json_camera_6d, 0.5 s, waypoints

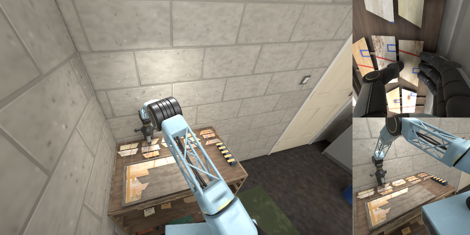R -229 197 1124, -1 79 61, -24 -59 77, 36, tips 0 -31 176, 30 28 178, 0 29 178, -30 29 178. Base. Camera 886, 0 -79 -61
{"arm": {"position": [-0.229, 0.197, 1.124], "rotation": [-0.972, 0.138, -0.192, -0.236, -0.594, 0.769], "gripper": 0.036, "thumb": [0.000, -0.031, 0.176], "index": [0.030, 0.028, 0.178], "middle": [0.000, 0.029, 0.178], "ring": [-0.030, 0.029, 0.178]}, "base": [0.000, 0.000, 0.000]}

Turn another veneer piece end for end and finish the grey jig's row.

{"arm": {"position": [-0.227, 0.181, 1.109], "rotation": [-0.976, 0.128, -0.178, -0.219, -0.596, 0.772], "gripper": 0.020, "thumb": [0.000, -0.025, 0.174], "index": [0.030, 0.026, 0.177], "middle": [0.000, 0.026, 0.177], "ring": [-0.030, 0.026, 0.177]}, "base": [0.000, 0.000, 0.000]}
